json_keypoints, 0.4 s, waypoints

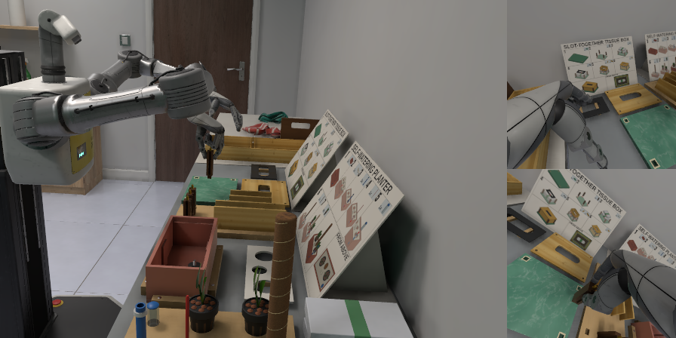R 511 8 161, -1 -1 -100, 99 -16 -1, 5, tips 16 36 134, 17 66 135, 7 49 68, -11 47 60. L 548 339 183, -4 -50 -87, -100 7 0, 104, tips 9 10 133, 25 -112 135, 7 -113 135, -11 -113 131. Base. Camera 536 -1301 539, 8 95 -30, 100 -7 5
{"right": {"points": [511.7, 8.8, 281.3, 498.3, 9.8, 161.4, 523.0, 5.9, 161.2], "thumb": [16.2, 35.9, 133.7], "index": [16.7, 65.6, 135.0], "middle": [7.1, 48.6, 68.1], "ring": [-11.0, 47.1, 59.9]}, "left": {"points": [552.8, 398.8, 287.2, 486.8, 343.4, 183.3, 610.1, 334.6, 183.2], "thumb": [8.8, 10.0, 133.1], "index": [24.9, -112.4, 134.9], "middle": [6.5, -112.6, 135.3], "ring": [-11.3, -113.2, 131.3]}, "base": [0.0, 0.0, 0.000]}

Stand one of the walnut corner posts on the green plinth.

{"right": {"points": [579.4, 153.5, 237.8, 569.4, 154.7, 117.8, 589.1, 151.6, 117.8], "thumb": [18.0, 54.7, 127.1], "index": [20.1, 45.8, 127.2], "middle": [7.1, 48.8, 68.1], "ring": [-11.0, 46.5, 60.2]}, "left": {"points": [552.3, 399.0, 287.8, 486.3, 343.5, 184.0, 609.7, 334.7, 183.9], "thumb": [8.8, 9.9, 133.1], "index": [24.9, -112.5, 134.8], "ring": [-11.3, -113.3, 131.3]}}
